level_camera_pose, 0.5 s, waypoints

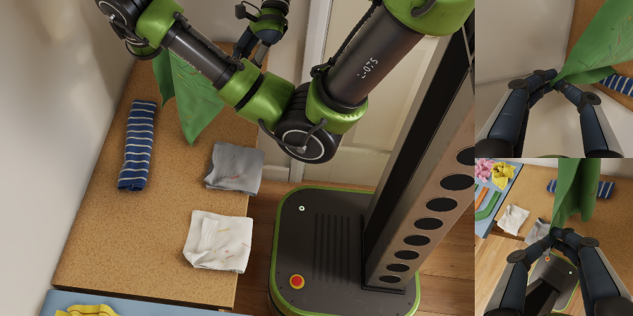R -17 726 739, -54 73 -41, -40 21 89, 0, tips 0 -5 146, 12 3 147, -12 4 148. L -176 601 740, 3 54 84, -8 84 -54, 0, tips 0 5 145, 12 -4 147, -12 -5 147. Base. Camera 1697, -2 82 57, 100 3 0
R496682435446573459460521589000t500500500i500500500m500500500 L456650435503554584492584446000t500500500i500500500m500500500 B500500500

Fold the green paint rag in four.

R504671434456587479488517598000t500524486i500484491m500480490 L456653438500561579491579439000t500478487i500517491m500518491
